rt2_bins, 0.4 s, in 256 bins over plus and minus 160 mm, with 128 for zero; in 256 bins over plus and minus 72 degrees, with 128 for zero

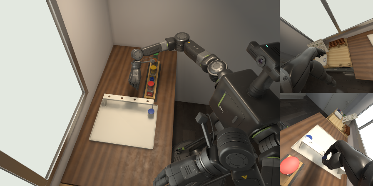R 406 -441 178, 0 0 -100, 38 92 0, 2, tips 15 36 124, 15 61 125, 6 45 63, -10 42 56, -22 42 51. L 479 234 560, 0 0 -100, -100 0 0, 96, tips 15 12 123, 21 -106 124, 4 -106 125, -13 -107 122, -28 -104 102. Base. Camera 618 339 1154, -17 -59 -79, -96 28 0

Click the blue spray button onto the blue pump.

0 67 84 135 128 129 159 255 128 128 128 128 128 128 128 128 128 128 128 128 128 128 128 128 128 128 128 128 128 0 128 128 128 128 128 128 128 128 128 128 128 128 128 128 128 128 128 128
